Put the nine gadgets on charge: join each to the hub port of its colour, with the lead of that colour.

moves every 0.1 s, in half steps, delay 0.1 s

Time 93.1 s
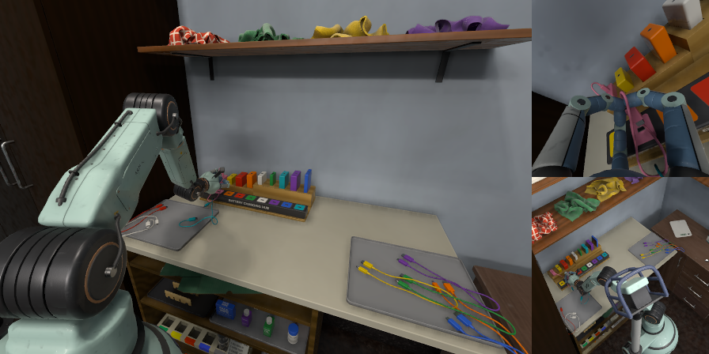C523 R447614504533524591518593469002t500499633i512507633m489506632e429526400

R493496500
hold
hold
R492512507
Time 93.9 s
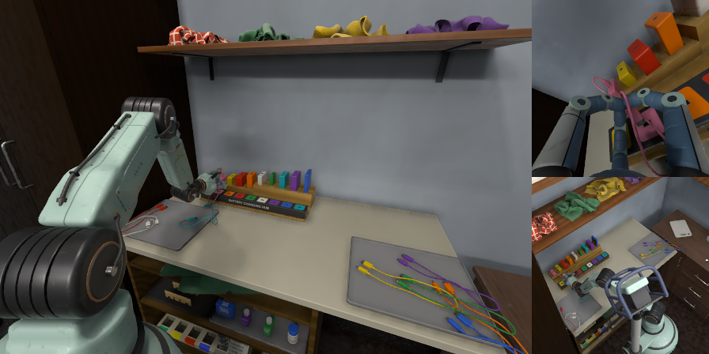C523 R444616506533524591518593469002t500499633i513507633m489506632e427529401

R521502496
R527500495
R527500495
R523500495
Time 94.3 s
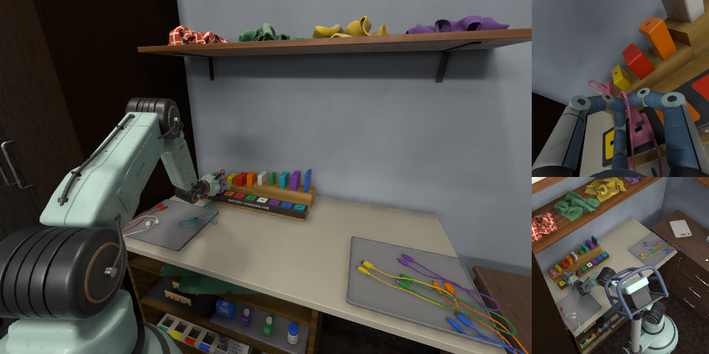C523 R449617505533524591518593469002t500499633i512507633m489506632e429529401

R516500495
R502494496
R487488498
R474482499
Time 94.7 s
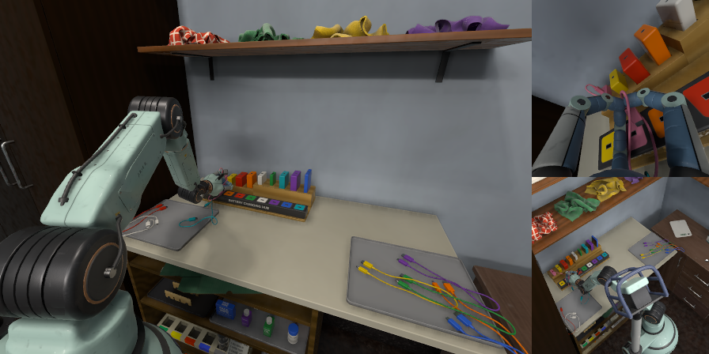C523 R451616504533524591518593469002t500499633i512507633m489506632e431528401

R469482500
R478488499
hold
hold
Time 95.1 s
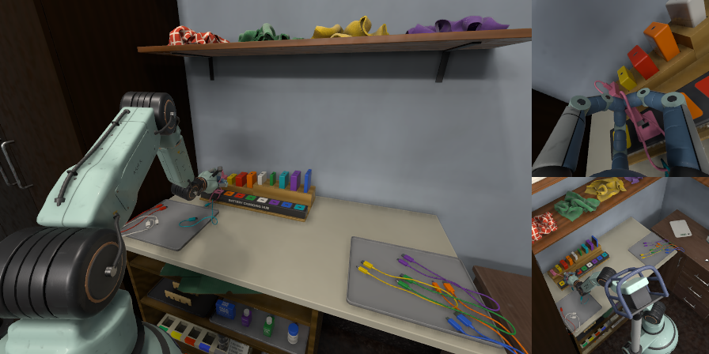C523 R446613504533524591518593469002t500499633i512507633m489506632e428525400

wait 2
R502502499
R505504497
R506508494
R503510498
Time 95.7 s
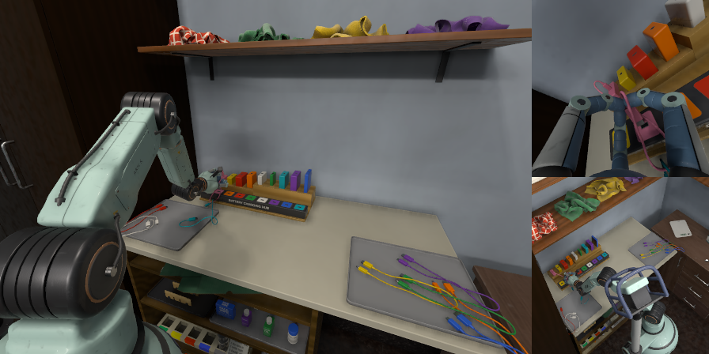C523 R446613504533524591518593469002t500499633i512507633m489506632e428526400

R499510503
R497508507
R497506507
R498506504
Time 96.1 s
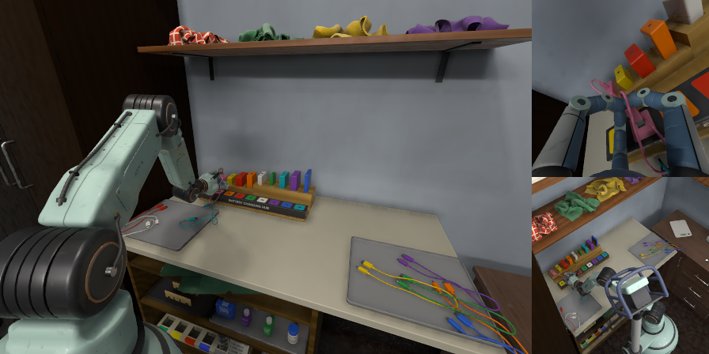C523 R446615504533524591518593469002t500499633i512507633m489506632e428527400

R499506503
R499506503
R498506504
R498506504
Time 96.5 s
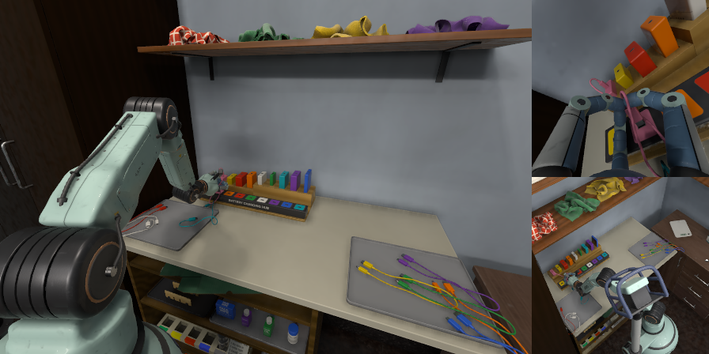C523 R446617505533524591518593469002t500499633i512507633m489506632e428529401

R499508505
R500508504
R499506503
R500500500
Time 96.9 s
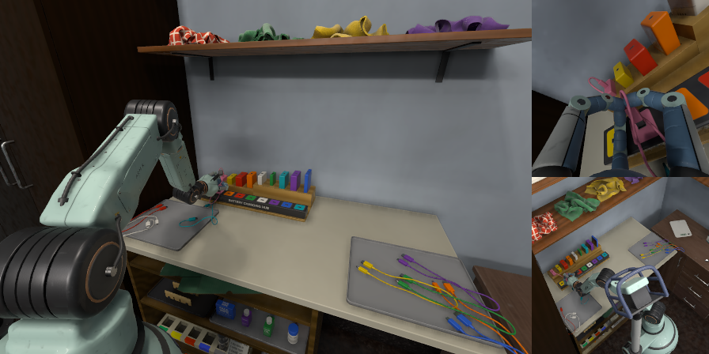C523 R446618506533524591518593469002t500499633i513506633m489506632e428530402

Ri493497496m505498497
hold
hold
hold
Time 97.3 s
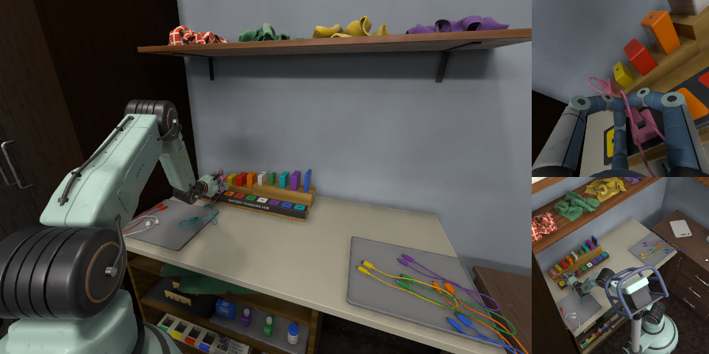C523 R446618506533524591518593469002t500499633i512506633m489505632e428530402

Ri494497497m504499498
R499500498
R499504498
R499508498t500505496i493497495m505498497
R496510493497500502500
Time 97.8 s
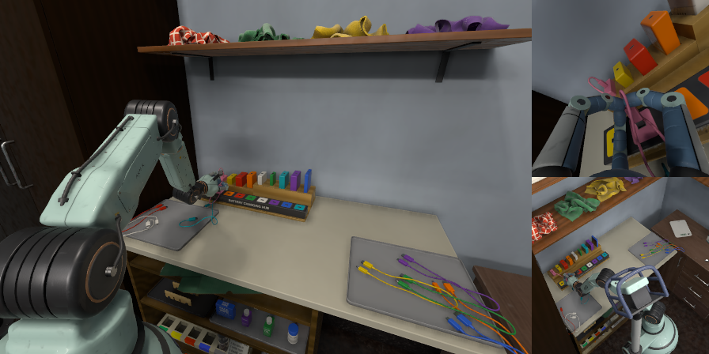C523 R446618506533524591518593469002t500499633i513506633m489505632e428530402

R491512482492500502500t500506495i491496494m506497496
R488512477484500505500
R488512479477500509500t500508494i489497493m507498495
R488514484472498512500t500507495i489499494m505499497
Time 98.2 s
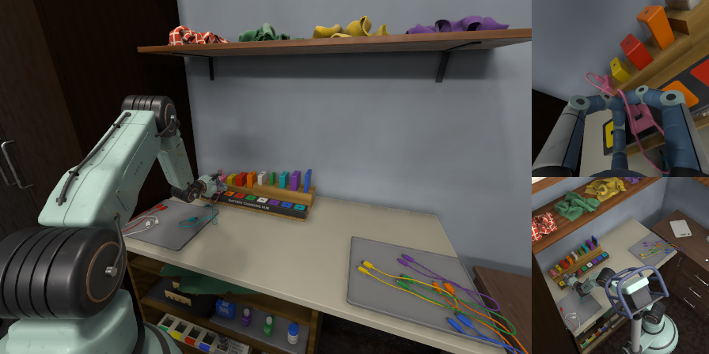C523 R444619503532531589516591462003t500498634i515502633m490503631e427528401

R492516486469494514500t500506496i491501496m503500498
R495514491470494516500i490501495m504500498
R500514496470494516500t500507495i489501495m504499497
R502510499478494513500t500508495i487501494m505498497
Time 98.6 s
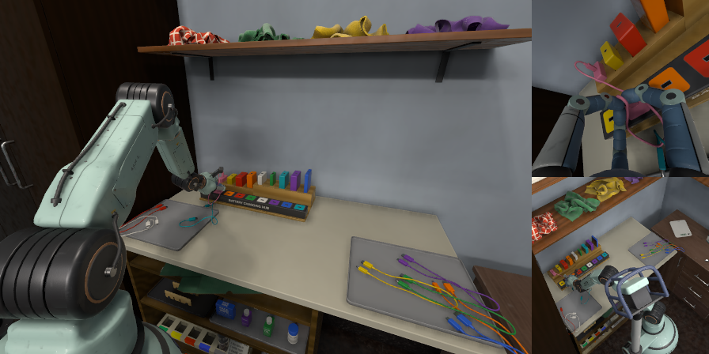C523 R442620501525552582509583445003t500498634i516501633m491504631e428520397

hold
Rt500509494i486500493m507497496
hold
Rt500510493i485500492m507497495
R501514497t500511492i484499491m508496494
R501520497t500511491i483499490m509496493
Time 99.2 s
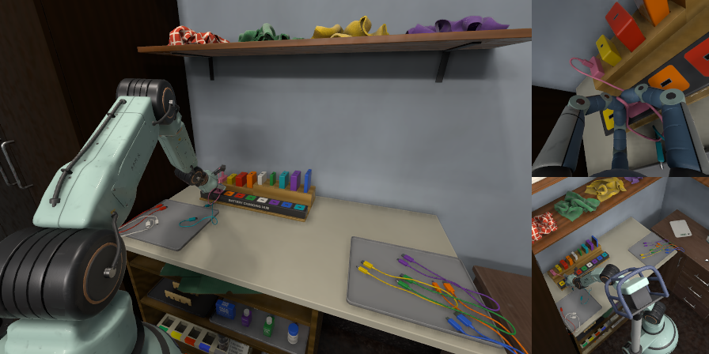C523 R442620501521557579507580440003t500498634i516501633m491504631e430518396

R501524497t500512491i482498490m510495493
R503528498i482498489m510495492
R501502502498500501500t500513490i481498488m511495491
hold
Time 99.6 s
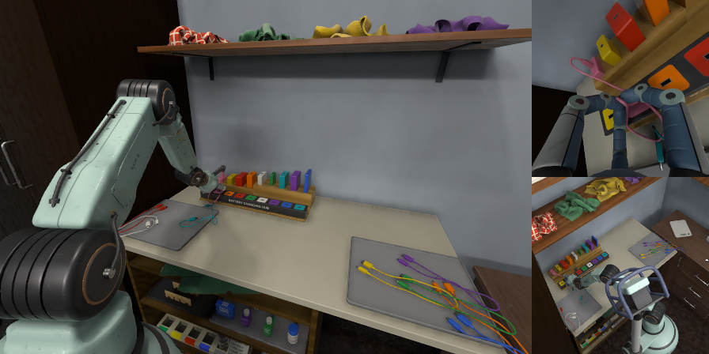C523 R442621501521557579507580441003t500497634i516500633m491504631e430519396

R503502501t500514489i480497487m512494490
hold
R501504497t500514489i479496486m513492489
hold
R500500500500500500500t500514487i478495484m515492487
Rt500515487i477494484m515491487
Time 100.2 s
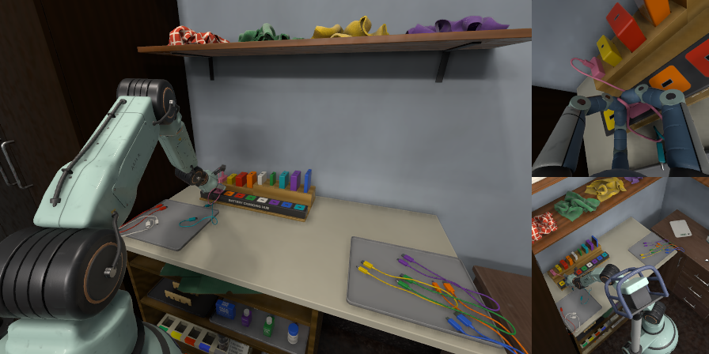C523 R442620501521557579507580441002t500499634i515502633m491505631e430518396

Ri477494483m516490486
Rt500515486i476493482m516490485
R500500500500500500500
Rt500516485i475492481m517489484
hold
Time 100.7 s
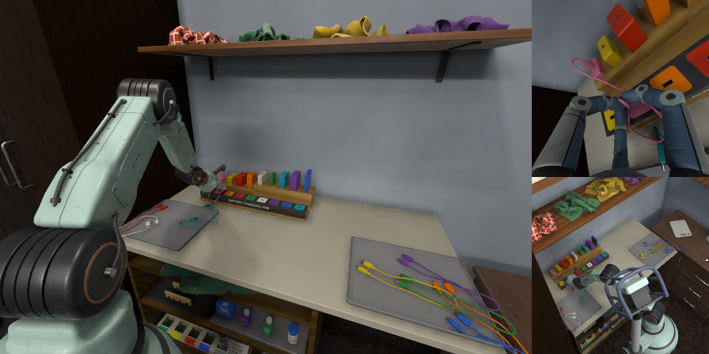C523 R442620501521557580506580441001t500500633i515502633m491506631e430518396

hold
Rt500515485
Rt500508490i481495486m512492489
Rt500494498i491501495m502498497
Rt500484499i499506499m494503501
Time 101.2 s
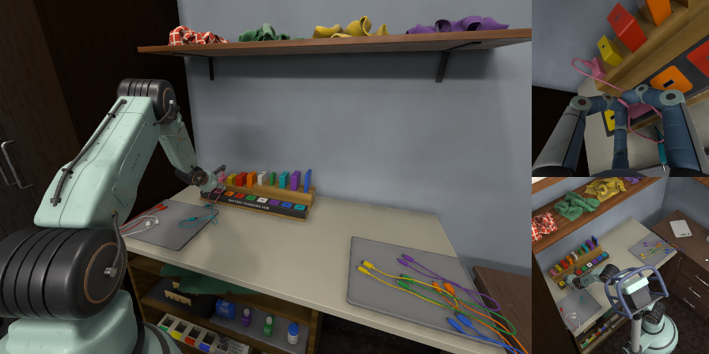C523 R442620501521557580506580441002t500499633i515501633m491505631e430518396

Rt500483500i501508500
Rt500484501i500508500
Ri501506501
Rt500499500i500506501m498501501
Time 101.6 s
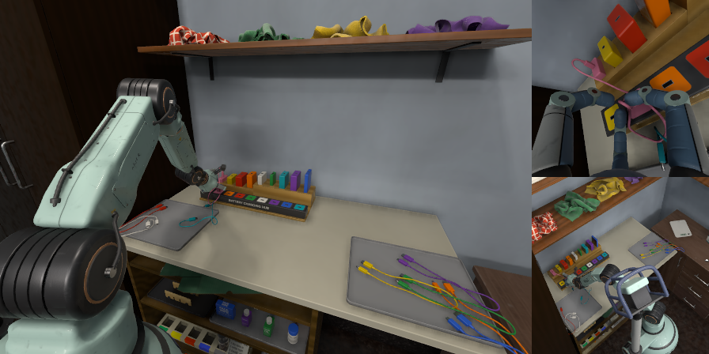C523 R442620501521557580507580441019t500481632i516506632m486508632e430518396

Rt500503500
R499502494497500499500i499506501
R499500487496500500500
R497494483i499506501
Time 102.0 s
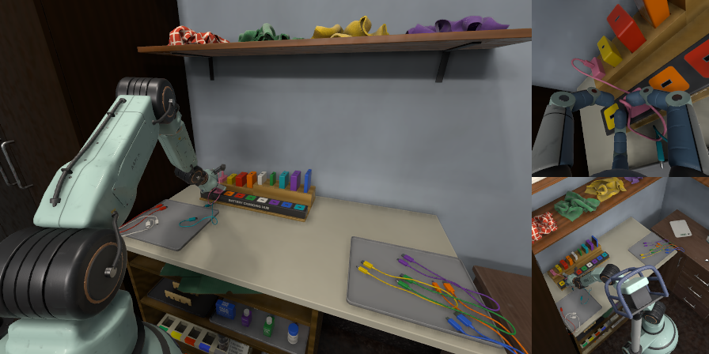C523 R442619500521558579507580440020t500482632i516509632m485509633e430518395

R496486479i499503501
R494476475i500498500
R493474474i500496500
R494478478
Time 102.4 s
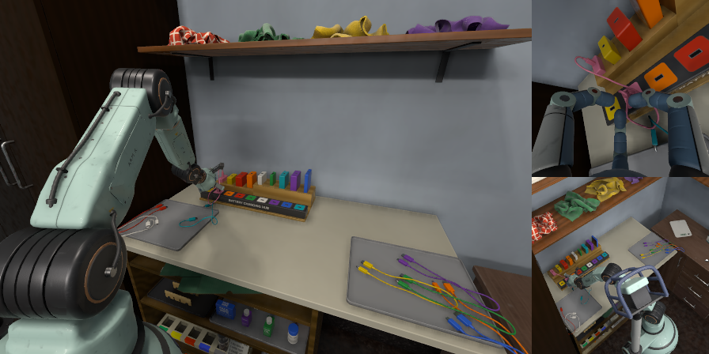C523 R441616495521558579507579439020t500482632i515512633m485509633e430513392

R495486484
R498492492
hold
hold
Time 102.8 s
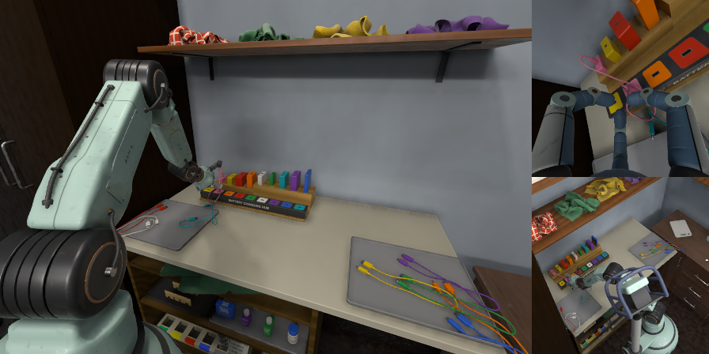C523 R440613492521558579507579439019t500482632i515509633m485509633e429509389

R499494494t500498500i502501500m498501500
R494488487499500498500
R493482481496496498500
R490480476495490496500
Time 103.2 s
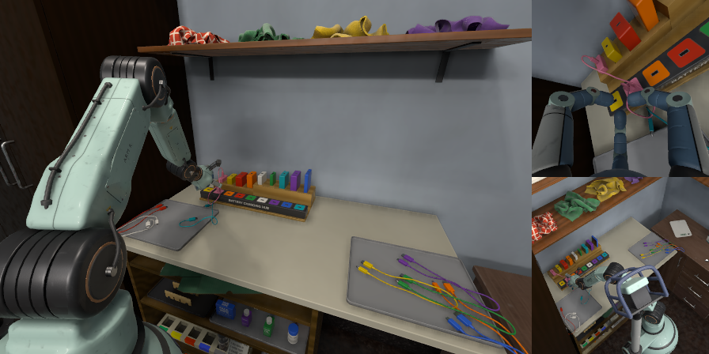C523 R440611491521559578507579439023t500481632i517510633m483509633e429507388

R490478471492484491500
R488480468486476485500
R486482469481468481500
R487486471478462476500
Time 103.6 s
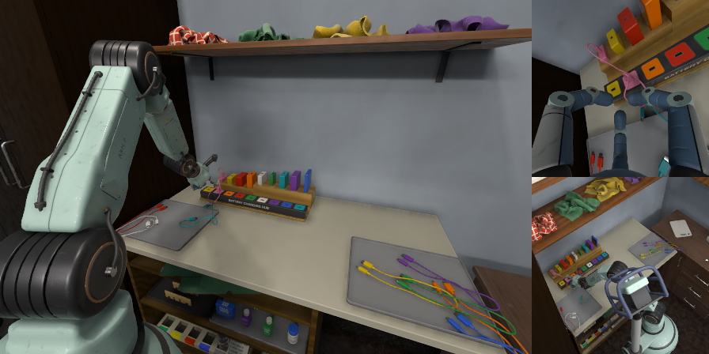C523 R437607484515563576524572435023t500480632i517510633m483510633e429501383

R491494473476454472500
R491500477474448469500
R491504482473444467500
R491506485476440468500
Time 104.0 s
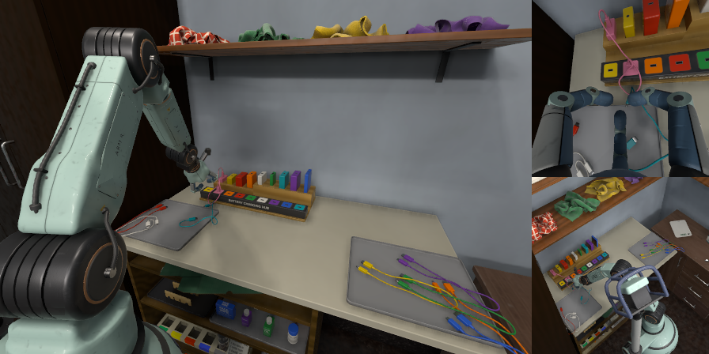C523 R434606478505574567561551439024t500480632i517510633m483510633e431496378

R492506484477438470500
R492506484479438473500
R491504485480436475500
R491506485480436475500
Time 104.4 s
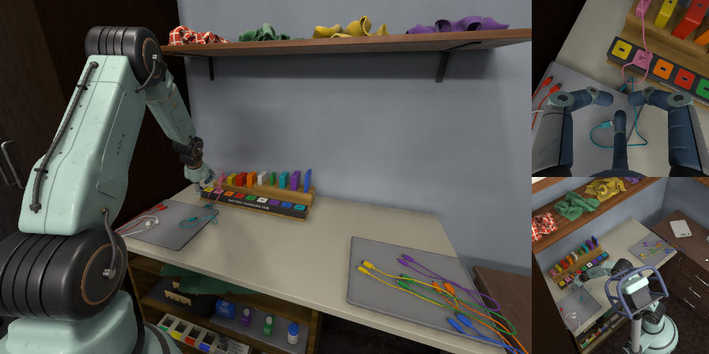C523 R432608474495585553592525470024t500480632i517510633m483510633e433496377

R493506485480436475500
R493506485481434476500
R491506485481434476500
R491506485481436476500
